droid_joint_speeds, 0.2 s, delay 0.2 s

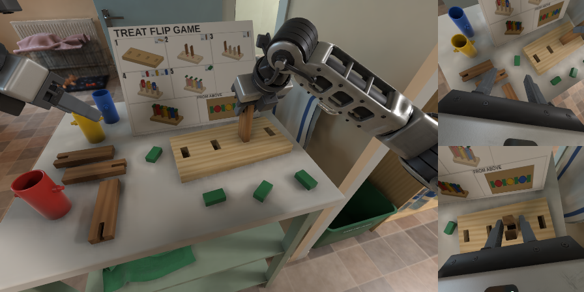R joints 69 32 -54 103 -128 92 40, 546 -112 118, 54 16 -83, 28 -96 0, 34. L joints 79 65 -52 123 -95 85 27, 444 214 195, 50 -28 -82, -49 -87 0, 58. Torso joints 347. Base. Camera 124 -7 377, 74 -6 -67, -9 -100 0

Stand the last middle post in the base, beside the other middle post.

[0.16, 0.01, 0.13, 0.10, 0.17, 0.11, -0.03, 0.67, -0.04, 0.15, 0.08, 0.12, 0.21, -0.06, -0.21, 0.47, -0.001, 0.000, 0.000, 0.00]
